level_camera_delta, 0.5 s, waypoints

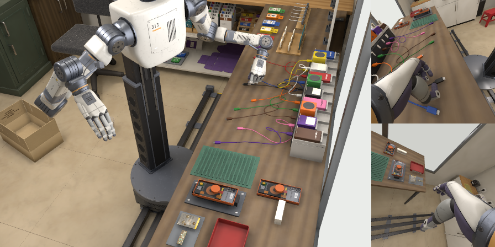R -342 865 983, 0 100 0, 67 0 -74, 96, tips 15 -12 123, 21 106 124, 4 106 125, -13 107 122, -28 104 102. L 258 1218 1681, -34 94 5, 14 0 99, 11, tips 17 -28 106, 17 -66 108, 6 -44 74, -10 -40 66, -21 -39 59. Base. Camera 1237, -4 66 75, 100 6 0

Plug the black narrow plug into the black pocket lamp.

R500500500 L491521501500499500501t499500500i500500500m499500500r500500500l500500499 B500500500
